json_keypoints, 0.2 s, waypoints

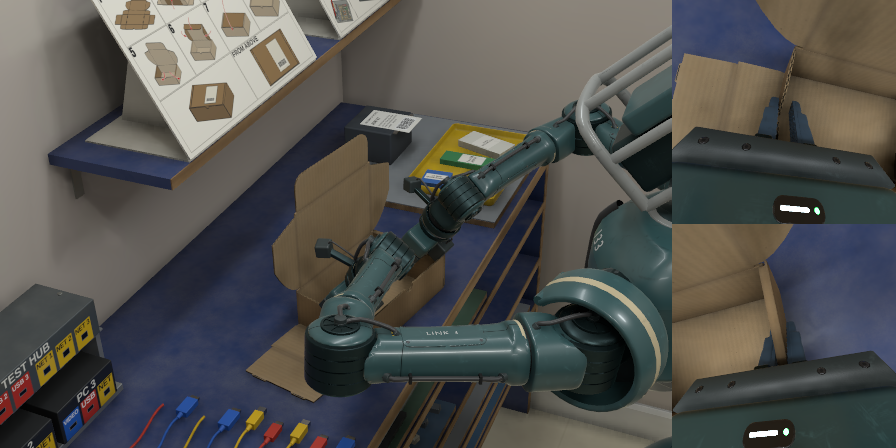R 534 -38 844, 58 3 -82, 4 -100 -1, 9. L 520 182 856, 60 2 -80, 5 -100 1, 16. Base. Camera -375 1181 1851, 56 -64 -52, -77 -64 -4
{"right": {"points": [465.2, -41.6, 942.0, 533.7, -23.8, 844.0, 534.8, -52.9, 843.8]}, "left": {"points": [448.5, 179.8, 952.5, 521.2, 164.3, 856.6, 519.4, 200.6, 856.3]}, "base": [0.0, 0.0, 0.000]}

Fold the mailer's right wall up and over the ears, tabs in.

{"right": {"points": [466.4, -42.3, 927.8, 535.6, -30.9, 829.9, 536.0, -50.9, 829.9]}, "left": {"points": [443.1, 185.5, 993.3, 511.8, 164.7, 895.4, 511.0, 201.0, 893.9]}, "base": [0.1, 0.0, 0.000]}
